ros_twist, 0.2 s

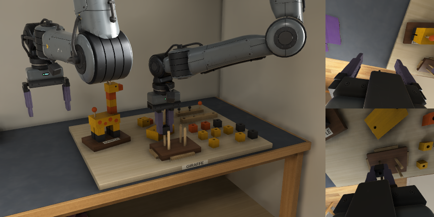R 250 -35 96, 0 0 -100, -3 -100 0, 24. L 320 300 200, 0 0 -100, 0 -100 0, 94. Base. Camera -684 421 522, 85 -41 -33, -44 -90 -2

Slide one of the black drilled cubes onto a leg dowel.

right_twist: {linear: {x: 0.001, y: -0.004, z: -0.131}, angular: {x: 0.00, y: 0.00, z: 0.00}}
right_gripper: {position: 0.015}
left_twist: {linear: {x: 0.000, y: 0.000, z: 0.000}, angular: {x: 0.00, y: 0.00, z: 0.00}}
left_gripper: {position: 0.094}
cmd_vel: {linear: {x: 0.000, y: 0.000}, angular: {z: 0.00}}
